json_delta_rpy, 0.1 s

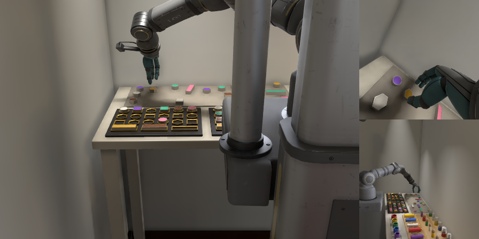R 521 404 50, 0 1 -100, 99 -12 0, 32, tips 12 17 105, 18 61 106, 3 62 105. Base. Camera -618 224 430, 91 7 -42, 7 -100 -2

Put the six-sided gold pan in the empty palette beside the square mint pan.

{"arm": {"position": {"x": -0.1, "y": -0.1, "z": -6.7}, "rotation": {"roll": -0.1, "pitch": 0.0, "yaw": -0.5}}}
